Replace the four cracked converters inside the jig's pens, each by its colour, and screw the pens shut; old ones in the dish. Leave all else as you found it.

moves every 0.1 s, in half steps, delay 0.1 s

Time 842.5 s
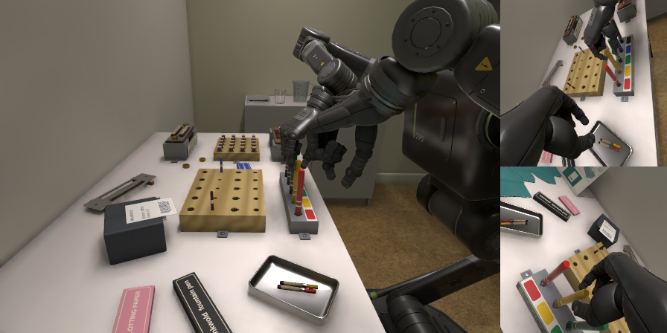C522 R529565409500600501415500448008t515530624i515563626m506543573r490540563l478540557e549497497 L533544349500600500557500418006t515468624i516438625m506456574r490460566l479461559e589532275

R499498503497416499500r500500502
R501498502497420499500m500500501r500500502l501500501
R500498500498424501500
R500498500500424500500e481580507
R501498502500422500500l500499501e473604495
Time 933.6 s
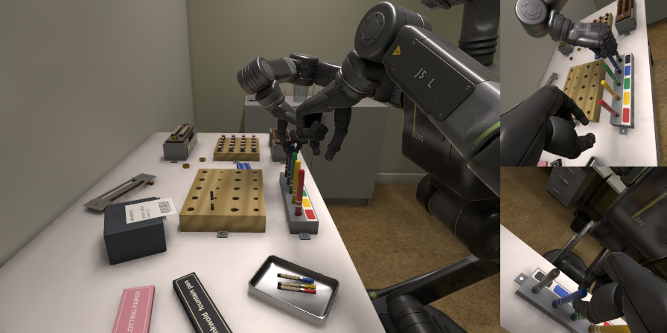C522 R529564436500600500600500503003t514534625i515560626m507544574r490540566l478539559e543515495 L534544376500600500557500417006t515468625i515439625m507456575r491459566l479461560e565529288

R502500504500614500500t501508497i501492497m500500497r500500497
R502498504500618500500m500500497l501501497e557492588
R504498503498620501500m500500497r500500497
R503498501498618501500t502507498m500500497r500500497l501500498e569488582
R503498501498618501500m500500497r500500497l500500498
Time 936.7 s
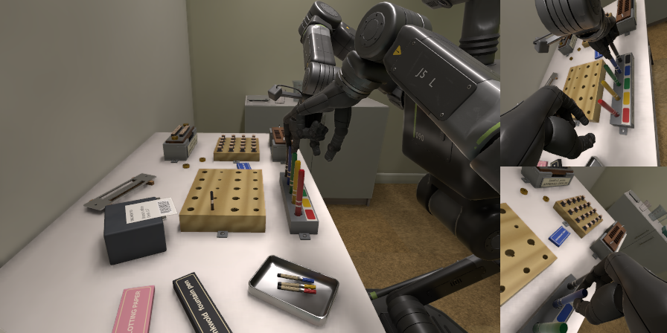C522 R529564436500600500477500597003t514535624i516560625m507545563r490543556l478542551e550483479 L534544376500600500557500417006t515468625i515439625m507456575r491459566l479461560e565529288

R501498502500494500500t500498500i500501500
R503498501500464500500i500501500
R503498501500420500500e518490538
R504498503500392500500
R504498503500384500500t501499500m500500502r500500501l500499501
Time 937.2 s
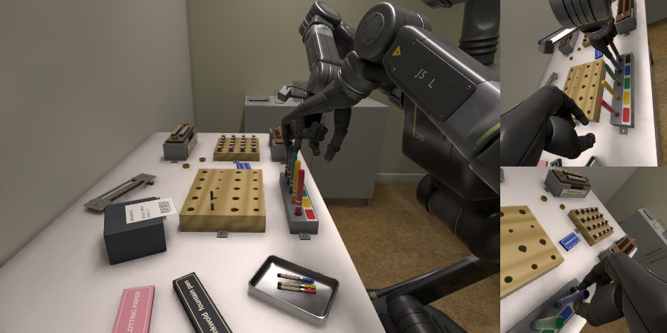C522 R529564436500600500451500587006t514532624i516562625m507545563r490542556l478542551e552482483 L533544376500600500557500418006t515468625i515439625m507456575r491459566l479461560e565529288

R504498503500384500500t501498500i500501500m500501504r500498503l500500503e537514604
R501498502500384500500m500499505r500499506l500499504
R501498502500384500500m499498507r500499504l501497504e557534617
R503500501500388500500r500500503l501498505
R503498501498396501500m499501503r500500502e559538589
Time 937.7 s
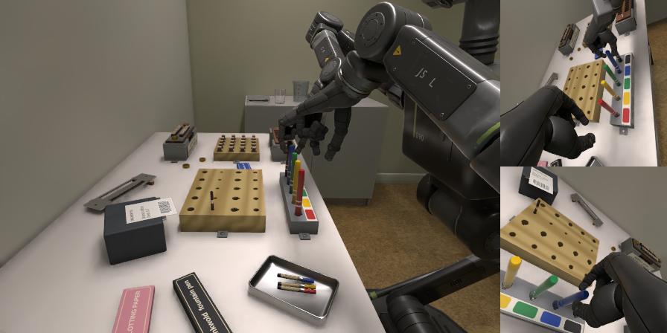C522 R529564436500600501400500503008t515531624i516563625m507544568r490540561l478540555e562487508 L534544376500600500557500418006t515468625i515439625m507456575r491459566l479461560e565529288

R501498502497408499500i499500500m500500502r500500502
R501498502499416498500m500500502r500500502l500500502e536524545
R501500502499422498500m500500502r500500502
R498498501498424501500m500500502r500500502e508540527
R498496501498426501500r500500502e495562527
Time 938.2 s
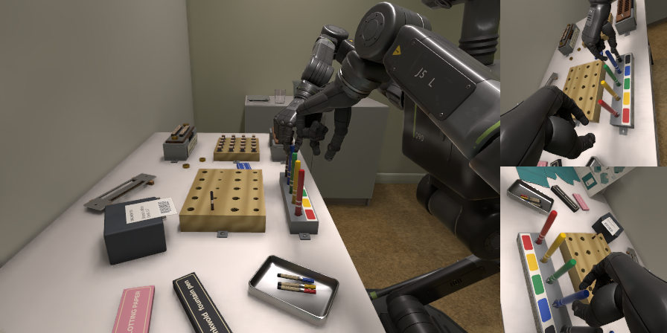C522 R529565436501600501429501429008t515531624i515563625m506543573r490540564l478539559e573494524 L534544376500600500557500418006t515468625i515439625m507456575r491459566l479461560e565529288

R500498500499424503500e481582520
R503498501500416500500e464596503
R503500501500410500500e458586491
R502498499500400500500
R502496499499388503500
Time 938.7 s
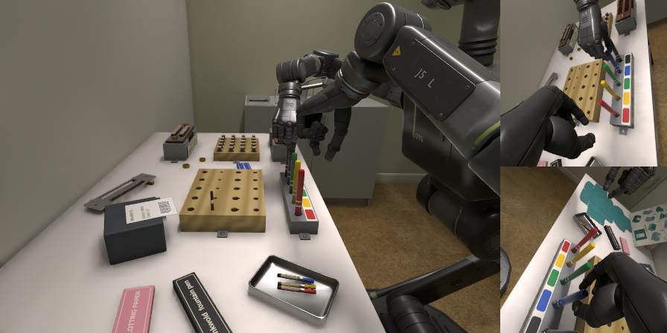C522 R529565436501600500492500400008t515531624i515563625m506543574r490540566l478539560e567514527 L534544376500600500557500418006t515468625i515439625m507456575r491459566l479461560e565529288

R504500498500382500500
R502498499500382500500e427512419
R502498499500384500500e433496414
R500498500501382502500e440488409
R500498500501382502500e449488409
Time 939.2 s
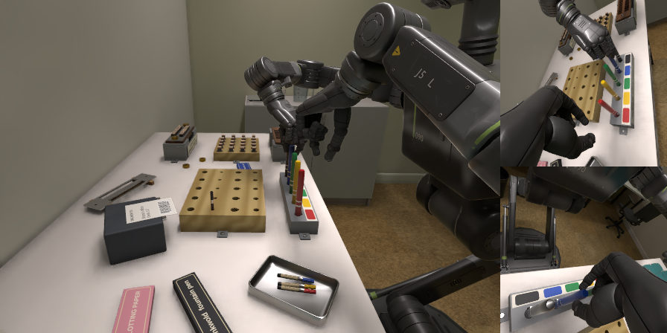C522 R529564436501600499580499440008t515531624i515563625m506543574r490540566l478539560e551520510 L534545376500600500557500418006t515468625i515439625m507456575r491459566l479461560e565529288

R502498499501388502500t500501500i500498500e461472417
R503498501503426501500t500504500i500496500
Ri500495500e493478477
R502500504501498502500i500495500
R502498504501510502500t500499500i500499500
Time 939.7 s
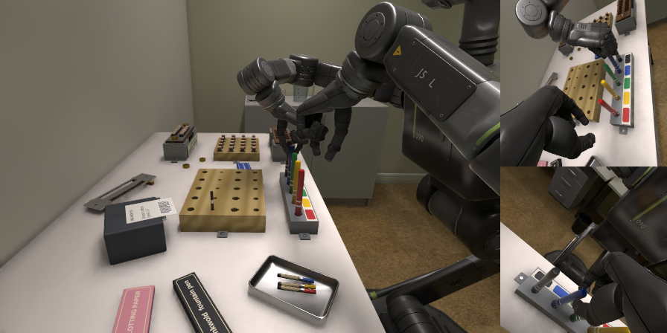C522 R529564436501600500600499509005t515533624i515561625m506543574r490540566l478539560e543515495 L534544376500600500557500418006t515468625i515439625m507456575r491459566l479461560e565529288

R502500504501546502500t501503499i501495498m500500499r500500499l501500499
R501500502501586502500t501507498i501493497m500500497r500500497l501500497e527502558
R501498502500612500500
R502498504498616501500t501508498m500500497r500500497e553496586
R502498504498620501500i501494498m500500497r500500497l501500497
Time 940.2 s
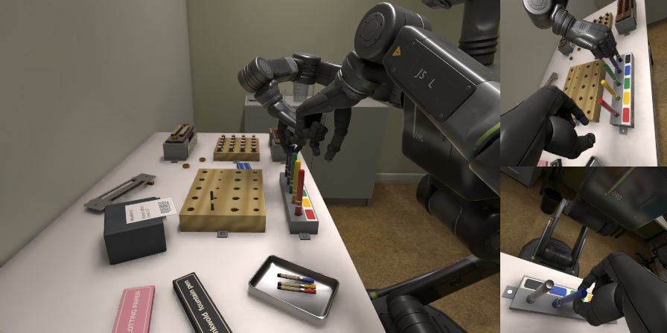C522 R529564436500600501592500460003t515534624i516558625m506544572r490540564l479539557e548515504 L534544376500600500557500418006t515468625i515439625m507456575r491459566l479461560e565529288

R502498504498620501500m500500497e570488584
R503498501498618501500t502507498i501493498m500500497r500500497
R503498501498618501500m500500497r500500497l500500498e570470560
R503498501498606501500e562456539
R503498501498592501500m500500497r500501497l500501498
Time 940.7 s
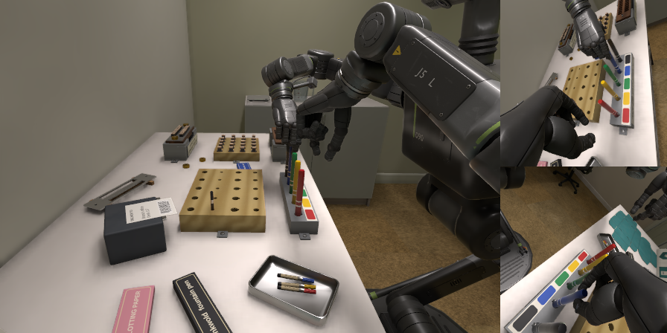C522 R529565436500600501513501401002t514534624i516559625m506544568r490540560l479539554e564511524 L534544376500600500557500418006t515468625i515439625m507456575r491459566l479461560e565529288

R504496498498584501500e536452512
R504498498498578501500m500500497l500501499
R504498498500576500500
R504498498500574500500m500501498r499501499l500501499e499474487
R504498498501580502500e482496484
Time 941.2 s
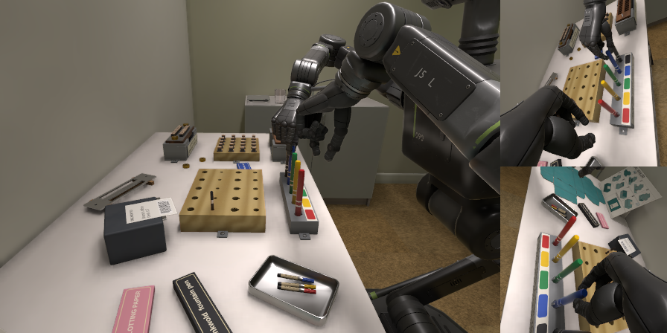C522 R529565436500600500448500415002t515534624i516559625m507544564r490541557l479540552e573499527 L534544376500600500557500418006t515468625i515439625m507456575r491459566l479461560e565529288

R502498499501586502500
R502498499501592502500r500502499
R502498499501602502500
R503498496501608502500
R501498497501614502500e433460390
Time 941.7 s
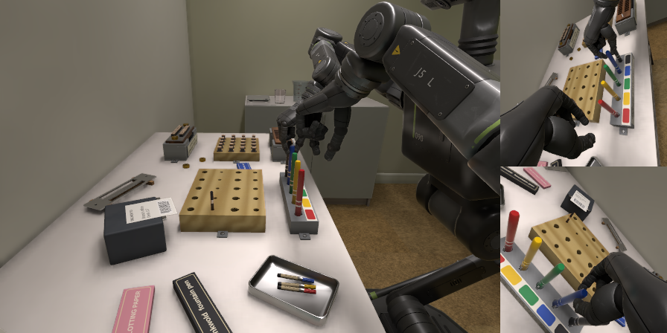C522 R529565437501600500402501482003t515534624i516559625m507545563r490543556l478541551e564495517 L534544376500600500557500418006t515468625i515439625m507456575r491459566l479461560e565529288

R502498499501618502500
R502498499501620502500e449476387
R502498499500618500500e461486397
R502498499502618499500e479472404
R502498499502606499500t502505499i501495499e492470416
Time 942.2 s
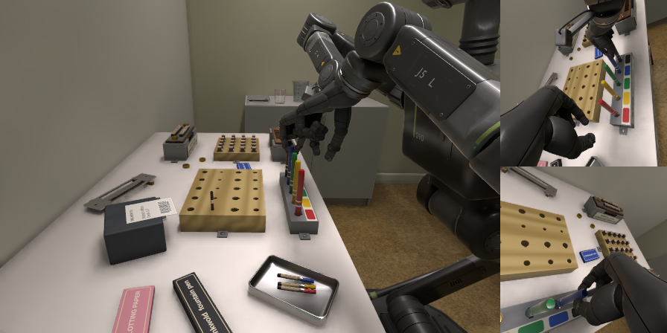C522 R529565436500600499433501574003t514534624i516559625m507545563r490543556l478541551e551488491 L534544376500600500557500418006t515468625i515439625m507456575r491459566l479461560e565529288

R500498500503566501500t500501500i500499500
Rt500499500i500501500
R501498502500500500500t500498500
R503498501498486501500i500501500
R503498501498446501500t501499500i500501500
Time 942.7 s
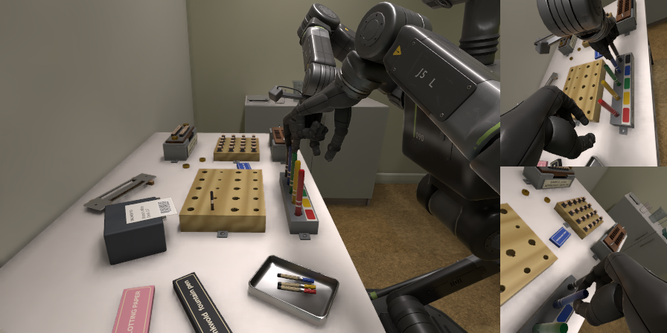C522 R529565436500600500475500597005t514533624i516561625m507545563r490543556l478541551e550484480 L534544376500600500557500418006t515468625i515439625m507456575r491459566l479461560e565529288

R501498502500408500500e521490550
R504498503500386500500
R504498503500384500500i500501500m500500502r500499501l500499501e536504591
R503498501500384500500t500499500r500499502l501498503
R501498502500386500500i499502500m500499507r500498506l500498505e550530611
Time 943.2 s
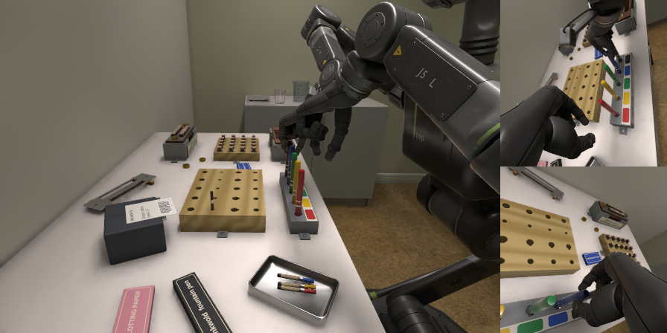C522 R529565436500600500415500553006t515532624i516562625m507545563r490543556l478541551e555484494 L534544376500600500557500417006t515468625i515439625m507456575r491459566l479461560e565529288

R501498502498386501500t500498501m500499504r500499504
R503498501498388501500m500499507r500497504e562544605
R504498503498400501500m500500505r500499505l501500502e558532577
R501498502500414500500m500500505
R500498500500418500500l501500502
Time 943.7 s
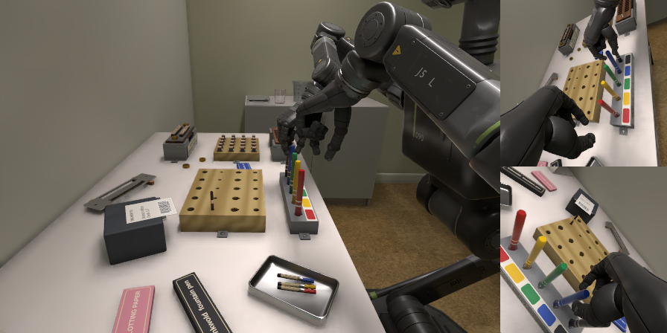C522 R529565436500600500408500460009t515530625i515564626m507543571r490539563l478539556e569492520 L534544376500600500557500418006t515468625i515439625m507456575r491459566l479461560e565529288

R500498500500424500500l500500502
R498496501498426501500r500500501e504550527
R500496500498426501500e489574523
R501500502500420500500e475592512
R503498501500414500500e463588497
